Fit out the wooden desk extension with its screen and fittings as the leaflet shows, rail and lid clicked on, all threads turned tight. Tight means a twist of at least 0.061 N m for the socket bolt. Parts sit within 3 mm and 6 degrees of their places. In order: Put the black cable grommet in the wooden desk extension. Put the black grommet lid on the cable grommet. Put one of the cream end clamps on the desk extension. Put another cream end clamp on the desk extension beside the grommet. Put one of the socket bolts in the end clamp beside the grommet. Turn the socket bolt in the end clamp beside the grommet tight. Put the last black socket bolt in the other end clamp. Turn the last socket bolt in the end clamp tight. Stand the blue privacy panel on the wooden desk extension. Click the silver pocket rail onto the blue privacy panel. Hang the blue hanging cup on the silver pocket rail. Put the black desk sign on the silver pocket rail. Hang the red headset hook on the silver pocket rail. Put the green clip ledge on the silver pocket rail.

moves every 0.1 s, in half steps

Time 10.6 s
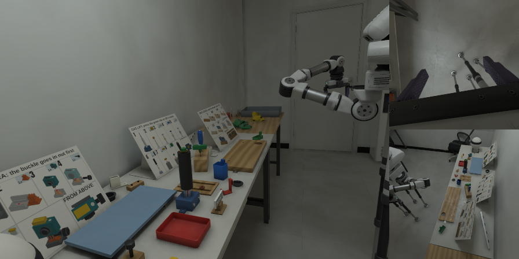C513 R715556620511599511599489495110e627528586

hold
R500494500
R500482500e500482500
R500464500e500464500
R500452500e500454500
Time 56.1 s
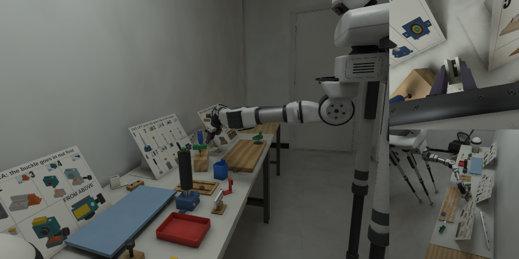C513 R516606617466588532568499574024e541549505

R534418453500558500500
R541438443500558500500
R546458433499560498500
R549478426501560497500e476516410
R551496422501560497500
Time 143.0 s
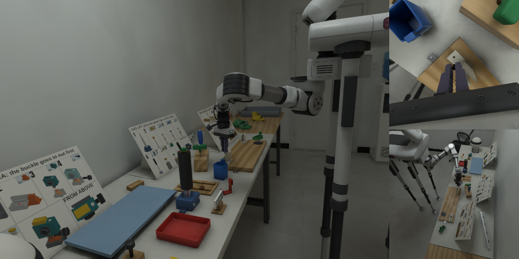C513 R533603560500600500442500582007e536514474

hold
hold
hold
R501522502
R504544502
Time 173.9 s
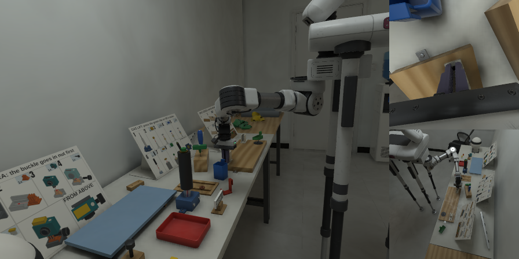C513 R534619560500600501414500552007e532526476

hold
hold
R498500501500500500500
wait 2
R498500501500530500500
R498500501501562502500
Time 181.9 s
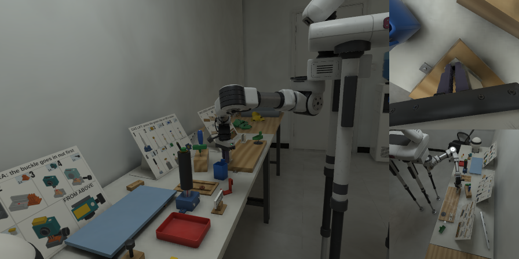C513 R534619560500600501457499590007e532525476

R500500500501604502500
R500500500500604500500
R500500500500604500500
R500500500500604500500
R500500500500606500500
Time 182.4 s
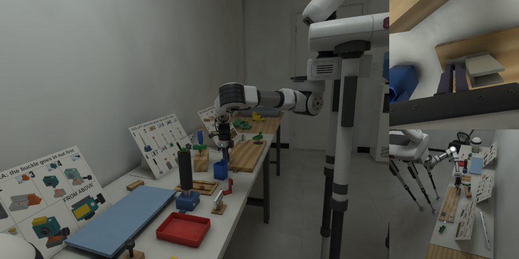C513 R534619561500600501542499591007e532523477

R499500498500606500500
R499500498500604500500
R499500498501604502500
R499500498501606502500
R499500498500606500500
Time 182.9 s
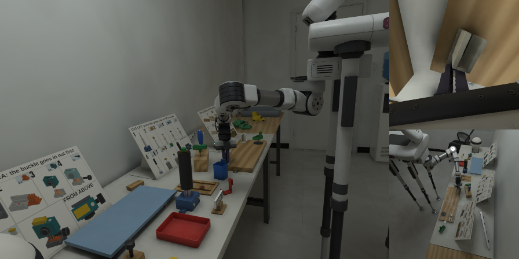C513 R534619561500600501600500506007e532522478

R499500498500604500500
R499500498500604500500
R499500498500604500500
R499500498498604501500
R499500498499604503500
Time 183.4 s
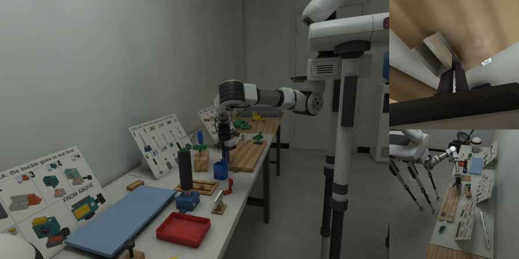C513 R534619561501600500561500421007e532521478

R497500499501606502500
R497500499500606500500
R497500499500604500500
R497500499501604502500
R497500499501604502500
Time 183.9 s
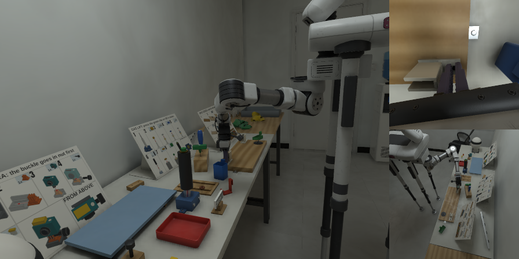C513 R534619561501600500478501403007e532520479

R497500499501604502500
R497500499501606502500e501504497
R497500499501600502510
R497500499499574503504
R498500501498544501500
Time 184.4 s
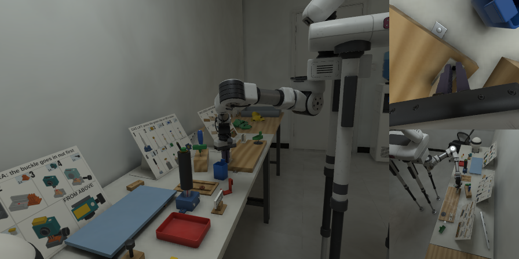C513 R534619560500600501406500465016e532520478

R501500502500522500500
R500500500
hold
hold
hold
hold
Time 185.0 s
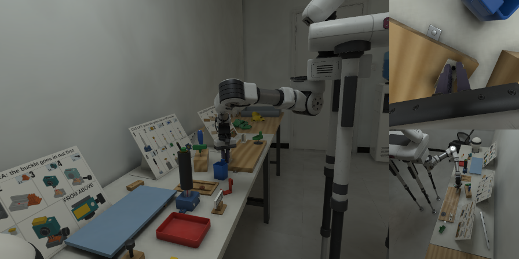C513 R534619560500600501403500474011e532520479

R500500500500470500500
R500500500500440500500
R500500500500418500500
R500500500500406500500
R500500500499400498500
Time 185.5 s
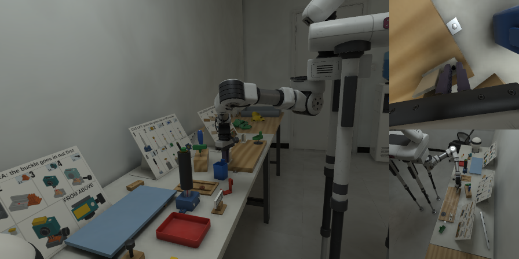C513 R534619560500600501432500426011e532520478

R500500500499400498500
R500500500500400500500
R500500500500400500500
R500500500500400500500
R500500500500400500500
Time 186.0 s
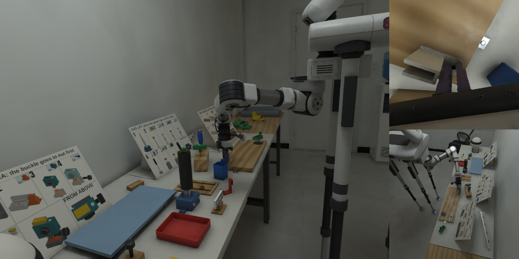C513 R534619560500600500528500404011e532521478

R500500500500400500500
R500500500500400500500
R500500500500400500500
R501500502499400498500
R501500502499400498500
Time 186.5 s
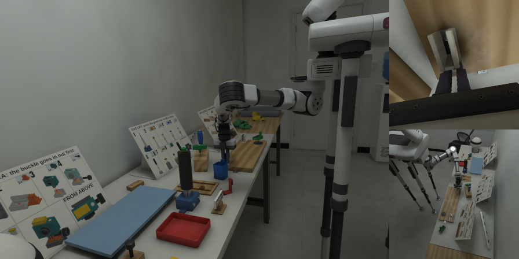C513 R534619561501600500594500466011e532522478

R500500500500404500489
R500500500500428500500
R500500500500456500500
R498500501500480500500
hold
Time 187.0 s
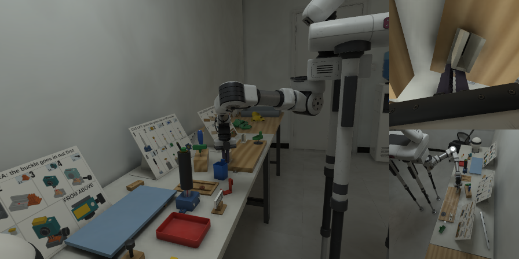C513 R534619560501600500599499513007e532522478

hold
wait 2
R499500498501530502500
R499498498501560502500
R499498498500580500500
R500496500500592500500
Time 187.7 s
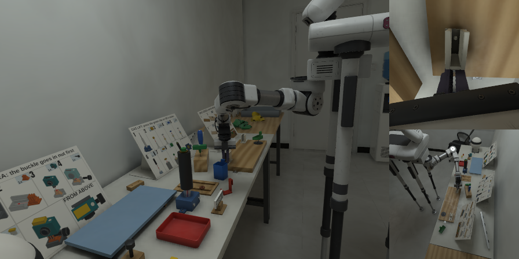C513 R534619560501600501597500476007e532522478

R500496500501598502500
R500494500501598502500
R500496500500598500500
R500496500500600500500
R500496500500600500500
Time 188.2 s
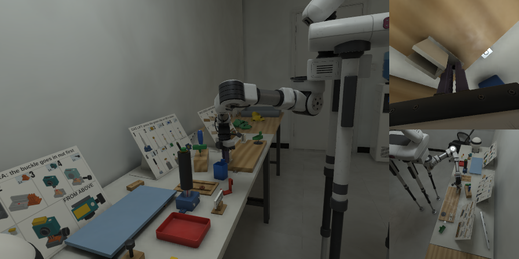C513 R534619560500600501540500408007e532521478

R500496500500598500500
R500496500500598500500
R502496499501594502500
R502498499501570502500
R501498497500542500500
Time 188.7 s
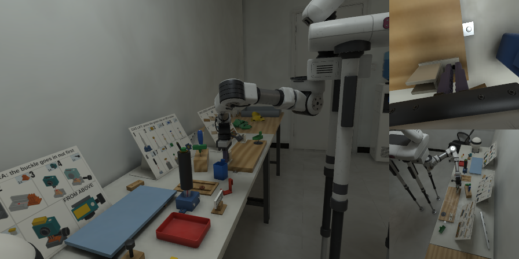C513 R534619561500600501459501409006e532520478

R499498498497520499500
hold
hold
R499498498500500500510
R499498498500500500504
R499492498
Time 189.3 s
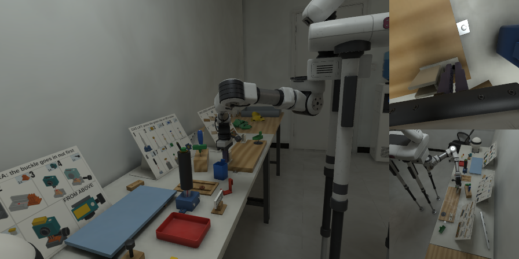C513 R534619561500600500451500413006e532520479

R500466500
R502434499
R507408493e524454474
R515392483500500500540e529474454
R535396459500500500540e541480432
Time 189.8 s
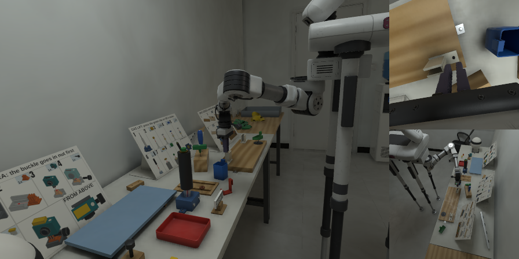C513 R536600559500600500451500413010e537512472

R551408436499500498540e548496414
R557418420499500498540e562496405
R552424412500498500540e579486403
R530432402500498500540
R506438395501498497540
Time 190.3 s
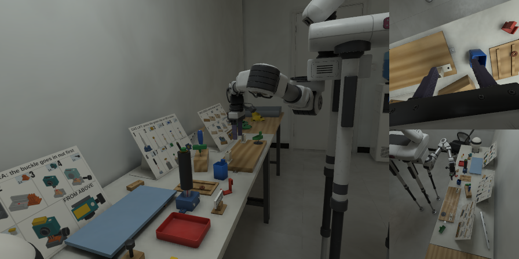C513 R548578537499600500451500413073e556508447

R479450394508486494537
R454460396518472490500
R436470401525464488500
R423478407529460490500
R417482409529458493500e566552462
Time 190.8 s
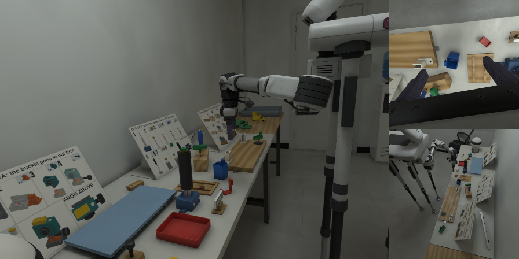C513 R537568513504599516471517406110e584521425

R414484411530456494500e554544473
R412484412532454498500e543546481
R409482412534454501500e538548484
R409484412535452505500
R406488411534452508500
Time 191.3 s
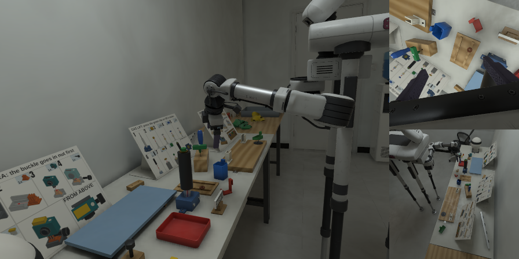C513 R511562487492587548514549414110e595533420

R406500411534452511500
R405514412533452514500
R407532416533452516500e516570502
R409548419531452520500e518574505
R414566426527452523500
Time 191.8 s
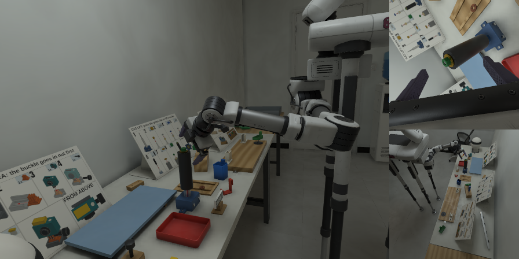C513 R485567463458566562537576446110e599551420

R418580432526452524500
R425588439523454523500
R430592443520458525500
R429594449517460525500
R430594458514462524500
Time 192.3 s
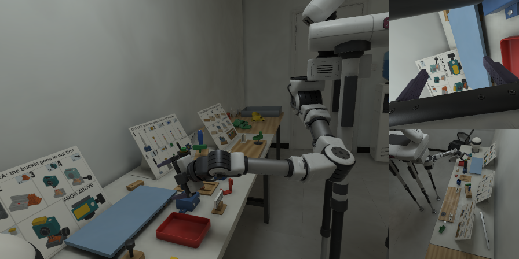C513 R465590446423540550534592479110e600577428

R439582478508472519500
R450564498505484511500
R469534504
R487512506
R498500504498498501500
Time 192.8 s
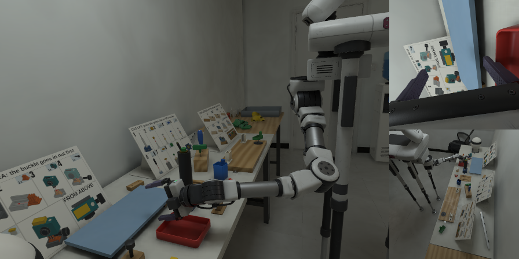C513 R455604443414530540528595489110e595588435

R499500503
R500500500
R498502501
R487508506
R478516510
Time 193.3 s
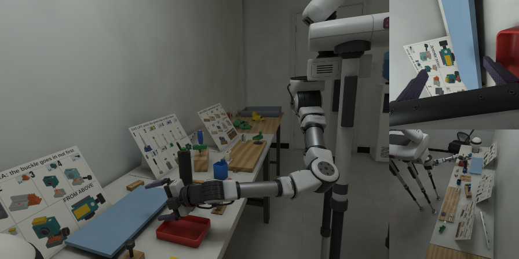C513 R454605444413530540528595488110e594589436

R472518512
R470518513
R470522516
R468524517
R470526516
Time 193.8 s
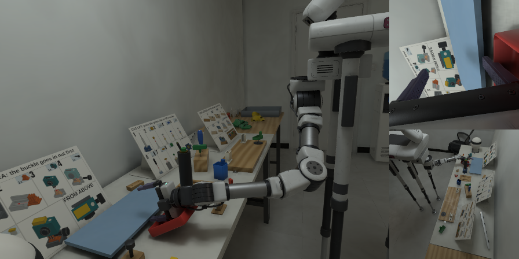C513 R446607447413530539528595488108e587588438

R474526515502500499460
R482528512501502497460
R491528508501502497460
R497520507501500502460
R496504508502500503460
